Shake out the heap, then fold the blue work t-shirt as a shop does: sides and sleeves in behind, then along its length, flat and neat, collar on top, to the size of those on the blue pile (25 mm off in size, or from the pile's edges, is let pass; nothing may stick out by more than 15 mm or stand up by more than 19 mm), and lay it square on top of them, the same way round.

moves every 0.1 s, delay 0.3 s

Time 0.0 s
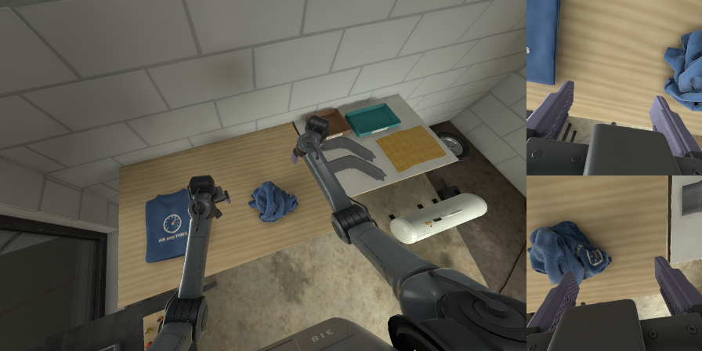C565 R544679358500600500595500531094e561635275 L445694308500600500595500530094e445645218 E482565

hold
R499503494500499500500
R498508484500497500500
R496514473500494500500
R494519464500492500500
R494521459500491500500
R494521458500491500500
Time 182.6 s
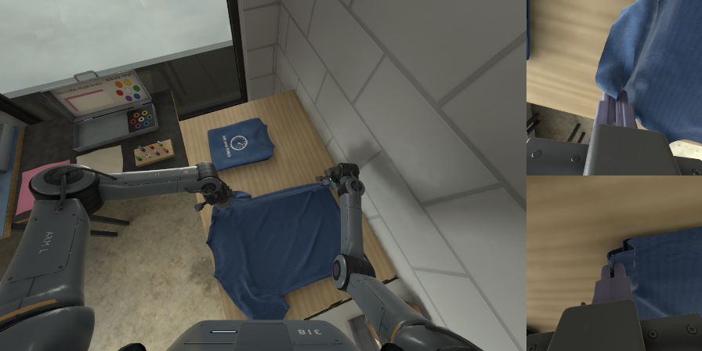C569 R576716325495599516532517407003e559646229 L455697299495599516533517407004e394590279 E500569

R504499490503500501500 L508497476503500502500e509503505
R504499491503500501500 L508498477503500501500
R503500491503500501500 L508499477503500501500
R504500491503500501500 L508501476502500501500
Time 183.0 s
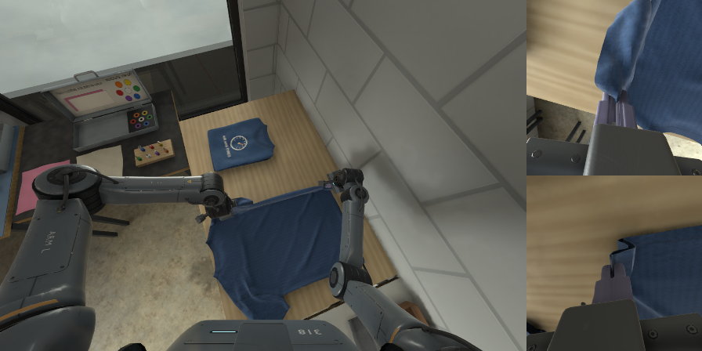C569 R578714321493598520532521408003e556648224 L458694289493598520532521408004e397591280 E500569

R504500490502500501500 L508502476502500501500
R503500491502500501500 L508502476503500501500e524505508
R503501490503500501500 L508502476503500501500e532499512
R504501491503500501500 L508502477503500502500e536500512
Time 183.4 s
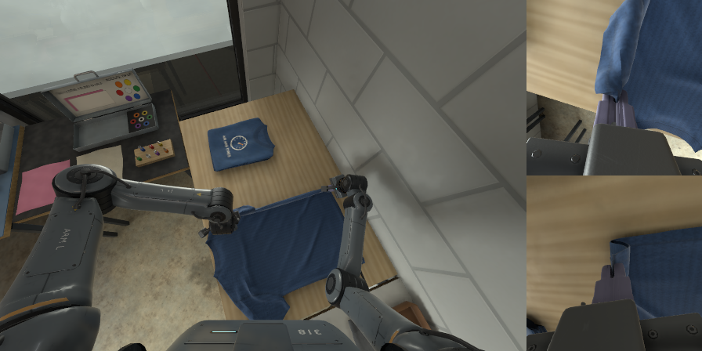C569 R579714317492597524532526409003e553648220 L462693278493597523532524408004e403596281 E500569

R503501491503500501500 L508504477e537502509
R504502491503500501500 L508507477502500501500e539504506
R503504490503500501500 L507509477503500502500e543508503
R503504492503500501500 L507512478503500502500e544509500
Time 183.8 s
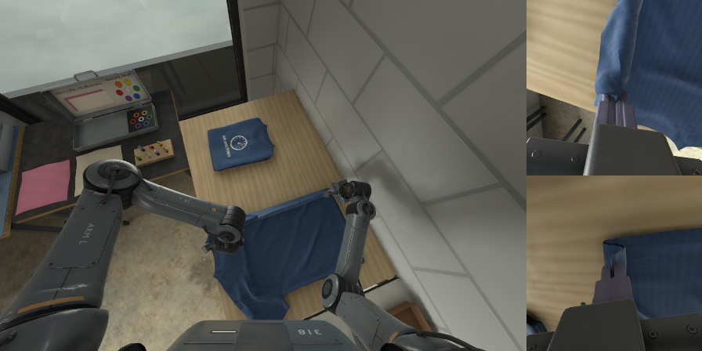C569 R581714313490595528531530410003e550649216 L465694268491596528531529410004e418596285 E500569

R504505492503500501500 L507514479503500501500e543509497
R503505493503500501500 L506514480503499501500e542509495
R502506493503500501500 L506514481503499501500e540511492
R503506493503500501500 L506516483503500501500e533516488
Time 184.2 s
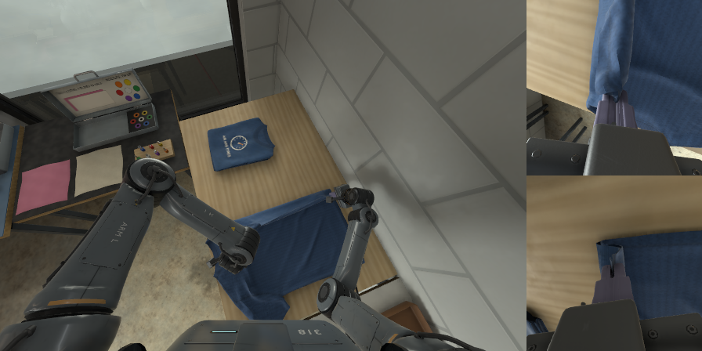C569 R582716309489594532531534411003e547649213 L468699258489594531531533411004e436600285 E500569

R502507494503500501500 L505517484503501501500e524520485
R501507495503500501500 L504517486503500501500
R501506496502500501500 L504517489503500501500
R502505497502500501500 L503514492502500501500
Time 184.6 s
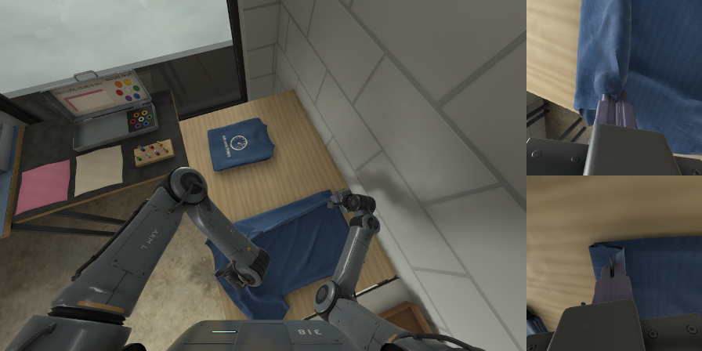C569 R583718306488592536530538413003e545648211 L471706250488593535531537413004e450606280 E500569

R501504498 L502509494501500501500
R500502499 L500505497
hold
L500500500
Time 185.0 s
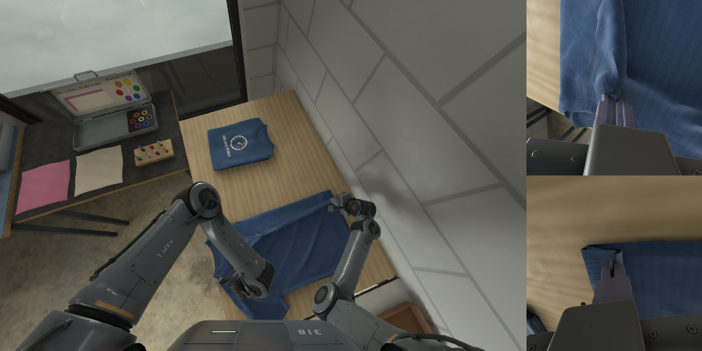C569 R584721304486591539530542414003e544648211 L472712245487591539530541414004e455612275 E500569

hold
hold
L500500500501500500500
hold
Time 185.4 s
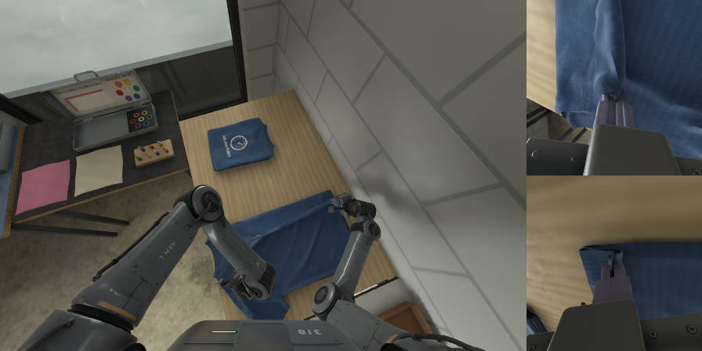C569 R584721304486591539530542414003e544648211 L472713244487591539530541414004e455613275 E500569

hold
hold
hold
hold
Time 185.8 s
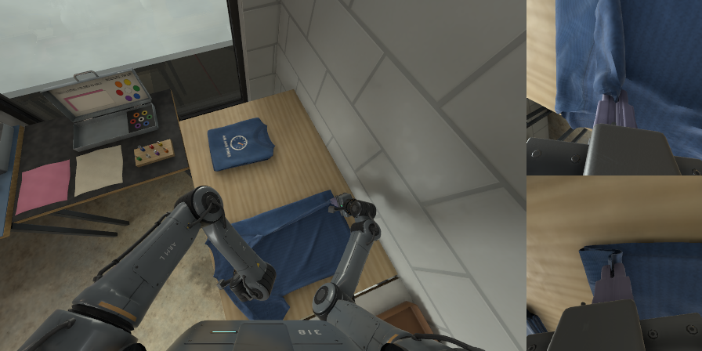C569 R584721304486591539530542414003e544648211 L472713244487591539530541414004e455613274 E500569

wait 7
R500502500 L500504501
R500504500 L500509501
R500505500 L500514500e489509496
R501506500500499500500 L501517500e482514494
R500508499 L501518500500499500500e482515493
R500507500 L501518500e484514493
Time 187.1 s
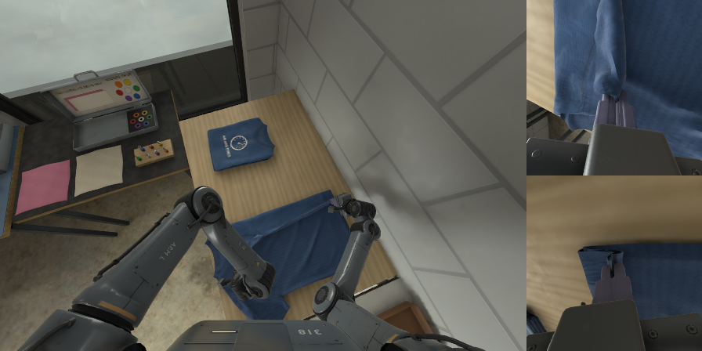C569 R584723304486591539530542414003e545648211 L472716245487591539530541414004e453615273 E500569

R500505500 L501514500e487510495
R501503500499500500500 L500509500e491506497
hold
L500501500
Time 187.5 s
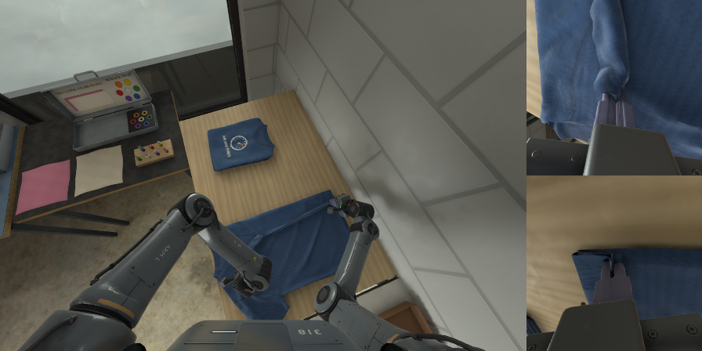C569 R584726304486591539531542414003e547649211 L473724244486591539531541414004e446621270 E500569

R500500500 L500500500500500500500
hold
R500500501500500500513 L499500500500500500512
hold
R500500500
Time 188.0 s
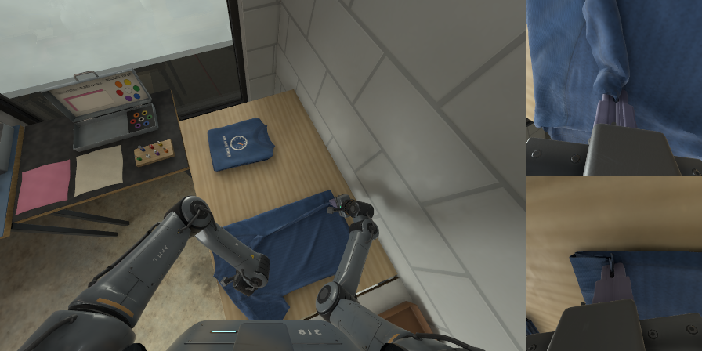C569 R584726303486591538531541414003e547649211 L473725245486591539531541414004e445622270 E500569

hold
hold
hold
hold
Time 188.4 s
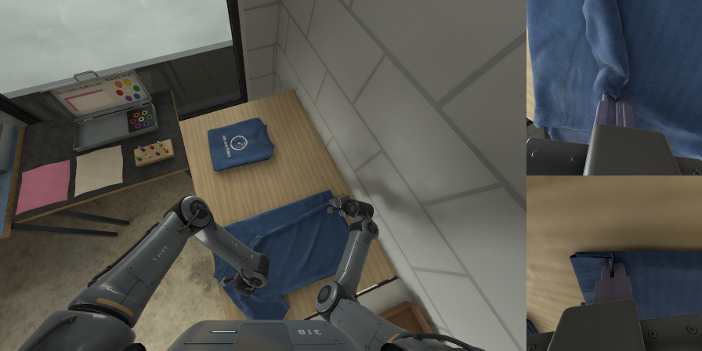C569 R584726304486591538531541414013e547649211 L473725244486591539531541414015e445622270 E500569

L501500500e484508495
Le468516488
Le463518484
Le464516482
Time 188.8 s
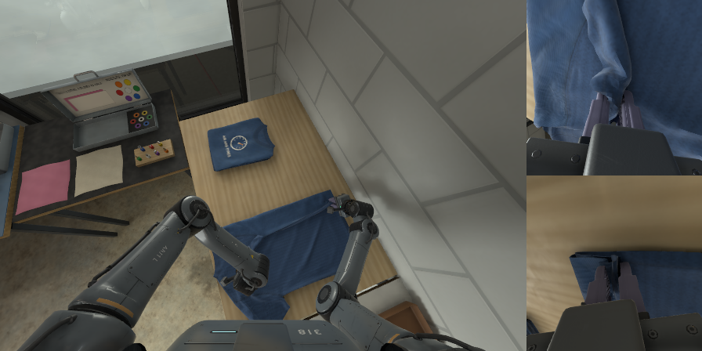C569 R584726304486591538531541414016e547649211 L473725245487591539531541414016e442623269 E500569

Le466514482
Le470511482
Le473508484
Le476505487
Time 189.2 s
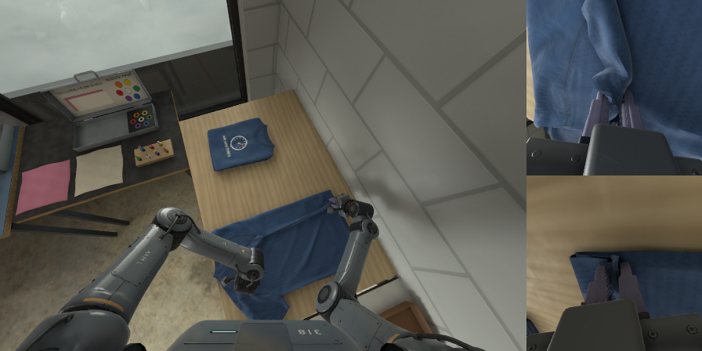C569 R584726304486591538531541414016e547649211 L473726244486591538531541414016e427630261 E500569

Le479503489
Le481501491
Le483500493
Le485499495
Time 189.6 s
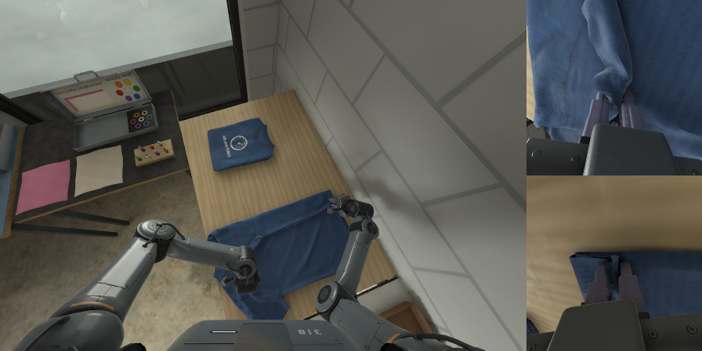C569 R584726304486591538531541414016e547649211 L473726245486591539531541414016e416633254 E500569

R501500499 L500499499
R502499495 L501499495
R503499492 L504499492
R503499490 L505499490
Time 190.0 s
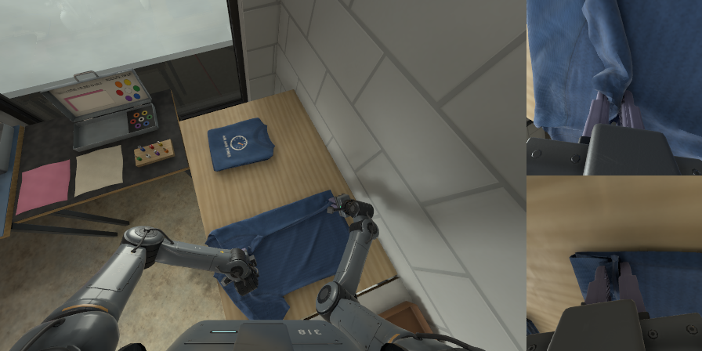C569 R584726303486591538531541414016e547649211 L473725244486591538531541414016e409634251 E500569

R503500489 L504499490
R504499489 L503499489
R504499490 L504499489
R503499490 L504498490
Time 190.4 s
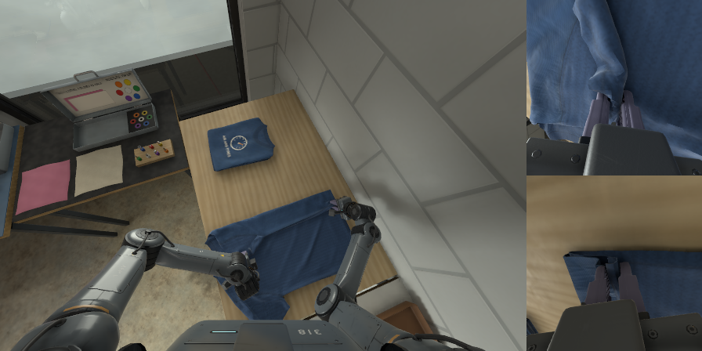C569 R586726299486591538531541414016e546649209 L474725240486591539531541414016e411635249 E500569

R504497490 L504497490
R504494490 L503495490
R503491491 L503491492
R501486494e496500496 L502485494
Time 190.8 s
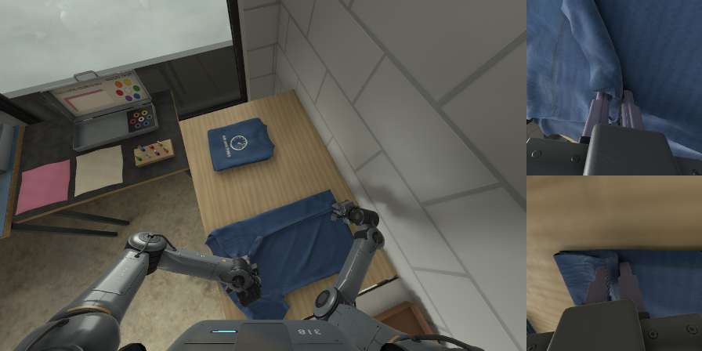C569 R587725295486591538531541414016e544649207 L476724236486591539531541414016e412637247 E500569

R501481496e499500497 L501480496
R501475498e500500500 L500476498
R500474501e500500503 L500475501
R500479501e502500504 L500478501
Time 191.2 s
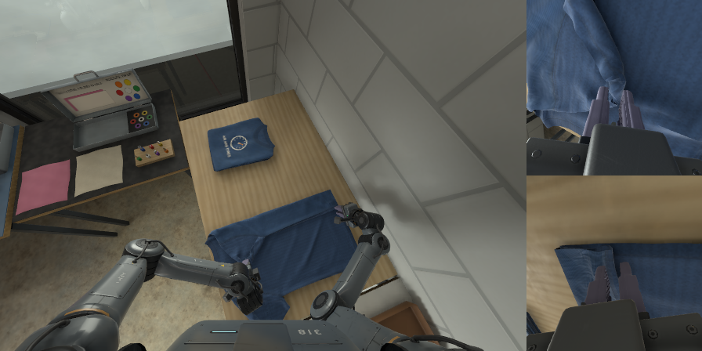C569 R588719292486591538531541414016e543648206 L477718233486591538531541414016e408638241 E500569

R500485500e503500503 L500484500
Re502501502
R500499500 Le499499502
hold
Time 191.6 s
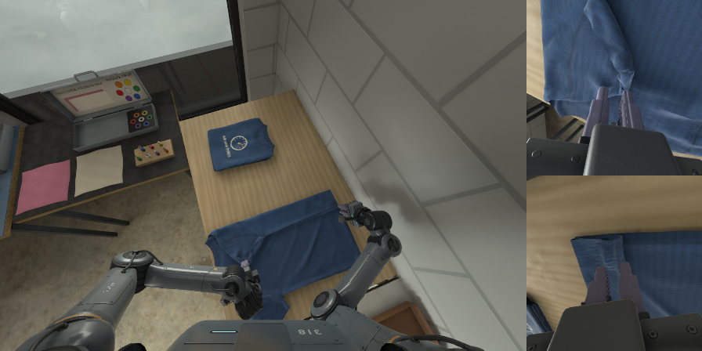C569 R588709292486591538531541414016e543648207 L477708233487591538531541414016e403639234 E500569

hold
L499502503497497499500
L498503506495495497495
L496505509493493495500
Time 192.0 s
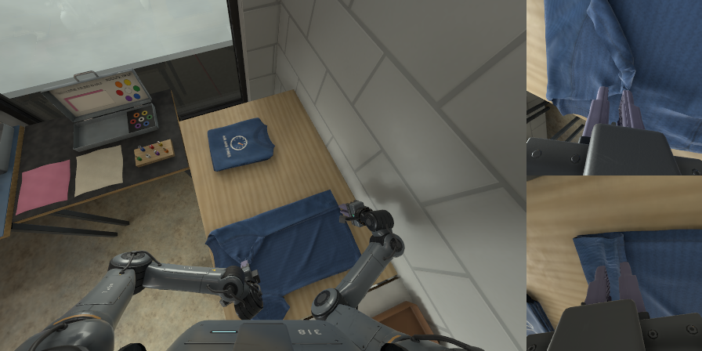C569 R588709292486591538531541414016e544648207 L477708233486591539531541414016e403639235 E500569

L496507512491491494493
L496507513489490494500
L496507513490491494500
L496507513491491493500
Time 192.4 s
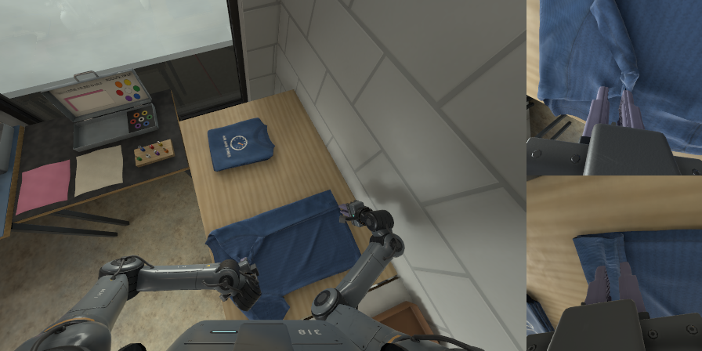C569 R588709292486591538531541414016e543648207 L476710237489596527542529414015e397639228 E500569

L496506515491490493492
L495506514490490494500
L495506513491490494500
L496504511493492496500
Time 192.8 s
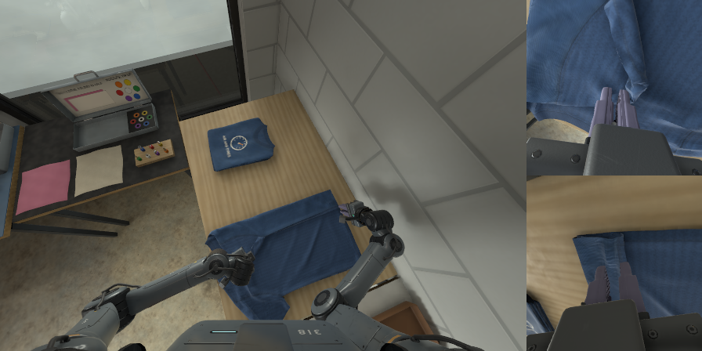C569 R588709292486591538531541414016e544648208 L474713242496599510557511418000e398641205 E500569

L496503508496495498500
L498501504498497499500
hold
hold
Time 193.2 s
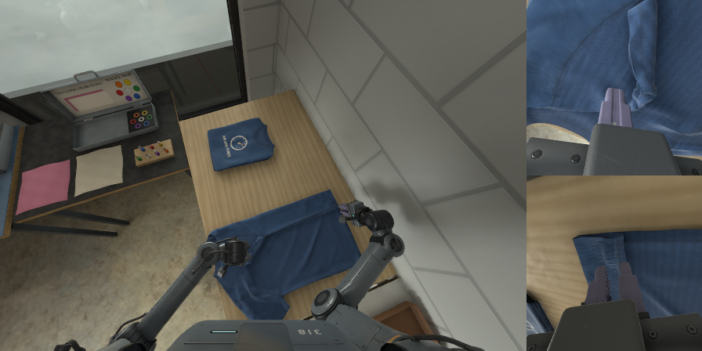C569 R588709292486591538531541414016e543648207 L472716246502600498566497425000e413645188 E500569

hold
L500500500
hold
L500502500500501500500
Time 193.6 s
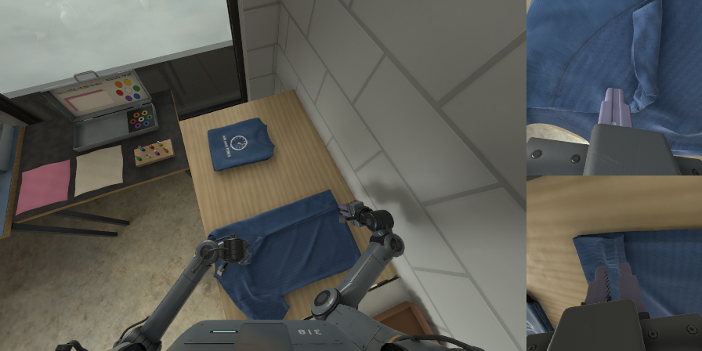C569 R588709292486591538531541414016e543648207 L472716247502600497567497426000e414645188 E500569

L501505499500502500500
L501509498500503500500
L501512497500504500500
L500514496500505500500
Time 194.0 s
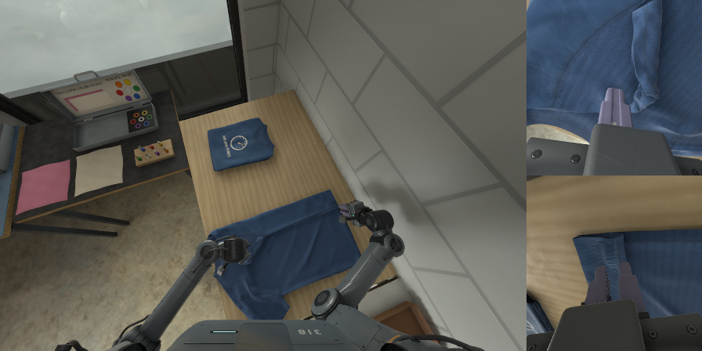C569 R588709292486591538531541414016e543648207 L472717247502600497565497424000e413645189 E500569

L500514496500505500500
L501514496500504499500
L501514497500504499500
L500512497500504500500
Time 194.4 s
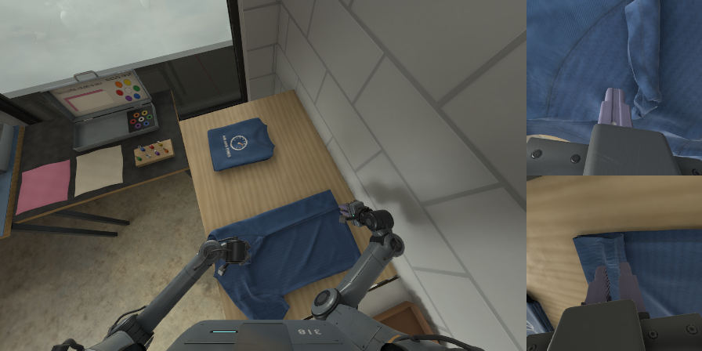C569 R588709292486591538531541414016e543648207 L472723245501600497560497420000e406644196 E500569

L501508498500503500500
L500505498500502500500
hold
hold
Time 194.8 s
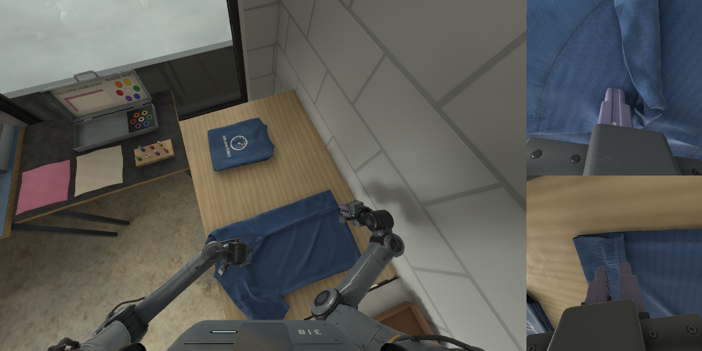C569 R588709292486591538531541414016e543648207 L473728244502600497556497417000e403644201 E500569

hold
L500501500500500500510
L501501499500500500517
L502501498
L502501496499500500525
L502500496
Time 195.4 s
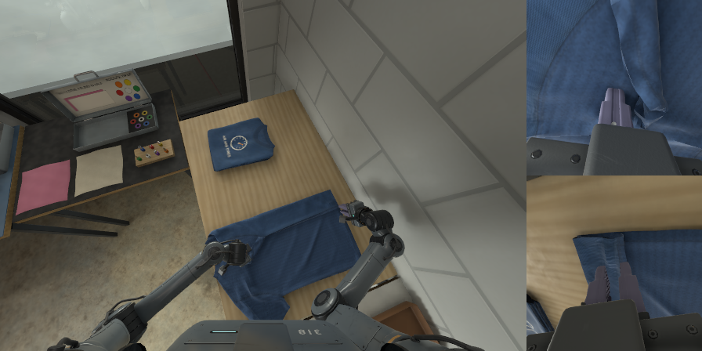C569 R588709292486591538531541414016e544648207 L472728244502600497555497416000e403643202 E500569

L502500497500499500511
L502501496
L502501497500500500508
L503501496
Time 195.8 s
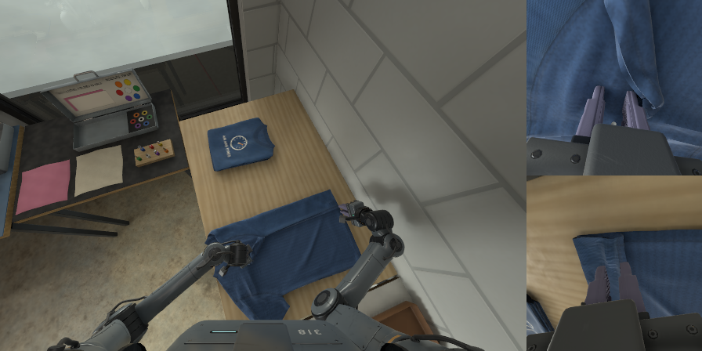C569 R588709292486591538531541414016e543648207 L474728242502600496555496417031e403644201 E500569

L503501496500500500509
L503500495
L502500496500500500508
L503501495
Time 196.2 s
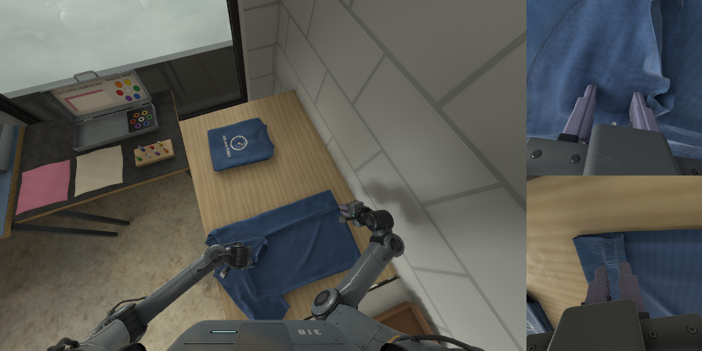C569 R588709292486591538531541414016e544648207 L475728240502600497555496417048e403643201 E500569

L503501496500500500509
L503500496
L502500496500500500508
L503501496
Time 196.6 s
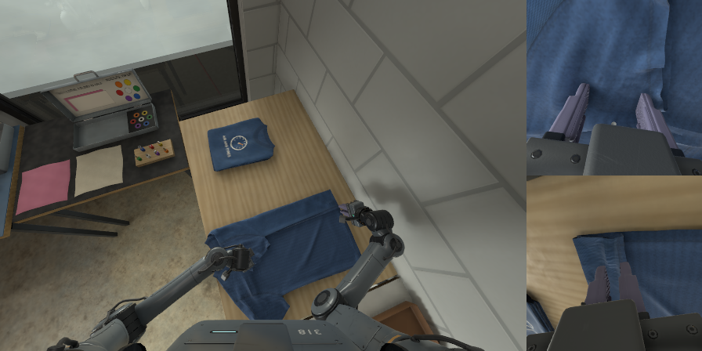C569 R588709292486591538531541414016e544648207 L476728239502600497555497417065e402643201 E500569

L503501496
L503500496
L503500496
hold
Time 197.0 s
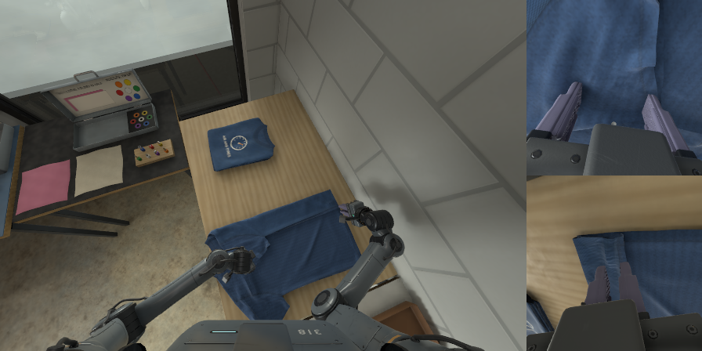C569 R588709292486591538531541414016e543648207 L477728237502600497555497417075e402643202 E500569

L500501499
hold
hold
hold
